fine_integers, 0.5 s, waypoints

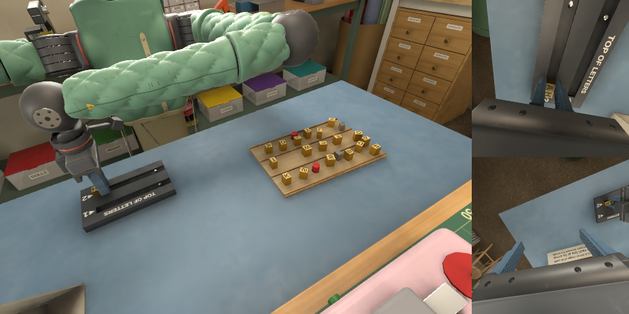R 632 -410 274, 0 0 -100, 0 100 0, 110. L 637 -145 36, 0 0 -100, 99 12 0, 17. Camera 1119 37 442, -72 22 -66, 36 93 -8
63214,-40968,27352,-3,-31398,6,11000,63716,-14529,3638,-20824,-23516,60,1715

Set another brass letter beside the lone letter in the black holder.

63212,-40971,27351,-3,-31394,1,11000,63707,-14567,3603,-20822,-23511,71,3215
